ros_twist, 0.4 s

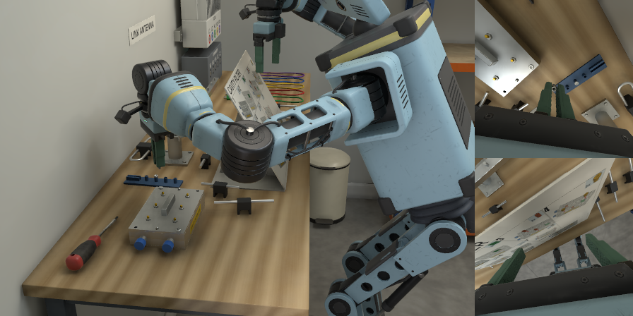R 379 52 1134, 0 0 -100, 0 -100 0, 110. L 497 450 971, 0 -1 -100, 79 -61 1, 9. Base. Camera -149 1353 1468, 40 -82 -41, -90 -43 -1

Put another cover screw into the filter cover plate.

right_twist: {linear: {x: 0.000, y: 0.000, z: 0.000}, angular: {x: 0.00, y: 0.00, z: 0.00}}
right_gripper: {position: 0.110}
left_twist: {linear: {x: -0.072, y: 0.199, z: -0.001}, angular: {x: -0.01, y: 0.00, z: 1.63}}
left_gripper: {position: 0.000}
cmd_vel: {linear: {x: 0.000, y: 0.000}, angular: {z: 0.000}}
